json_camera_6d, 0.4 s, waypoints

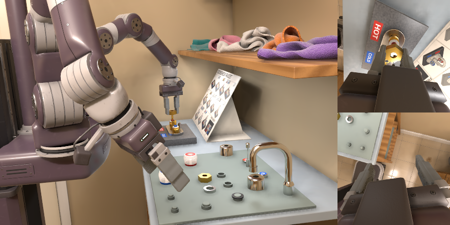R -8 110 616, 52 73 45, 53 14 -84, 94. L 15 -6 1512, 6 98 20, 94 -12 32, 35. Base. Camera 423, -6 -98 -21
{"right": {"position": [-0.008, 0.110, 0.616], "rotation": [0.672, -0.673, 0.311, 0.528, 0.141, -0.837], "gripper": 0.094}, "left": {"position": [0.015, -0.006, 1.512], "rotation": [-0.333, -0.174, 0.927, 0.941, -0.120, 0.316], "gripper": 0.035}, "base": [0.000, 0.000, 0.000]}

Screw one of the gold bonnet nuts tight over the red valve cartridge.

{"right": {"position": [-0.008, 0.110, 0.616], "rotation": [0.667, -0.674, 0.318, 0.535, 0.136, -0.834], "gripper": 0.094}, "left": {"position": [0.018, 0.020, 1.514], "rotation": [-0.338, -0.275, 0.900, 0.941, -0.116, 0.318], "gripper": 0.023}, "base": [0.000, 0.000, 0.000]}
